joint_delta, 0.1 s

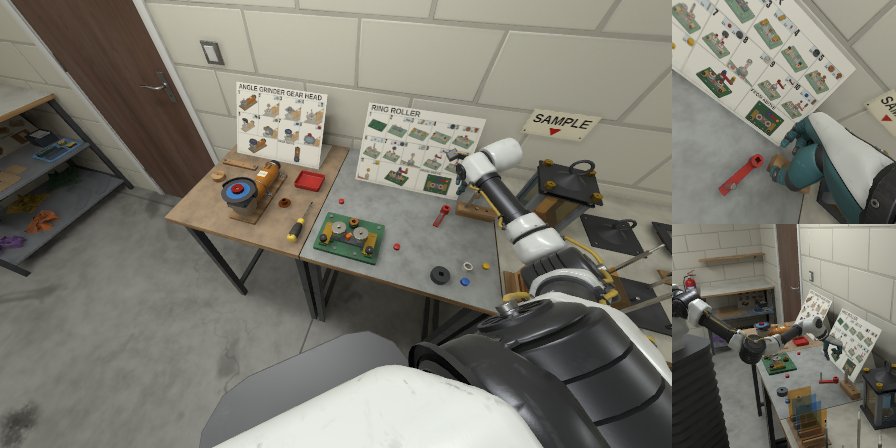R joints 10 56 80 36 -62 33, 451 -635 149, 0 0 -100, 80 -60 0, 19, tips 15 23 125, 15 71 125, 6 43 74, -10 40 66, -21 39 60. Torso joints 456. Base. Head -22 52. Camera 60 -35 701, 57 -23 -79, -38 -93 0

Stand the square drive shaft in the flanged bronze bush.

R572497361525538408501t500500500i500500500m500500500r500500500l500500500 B500500500
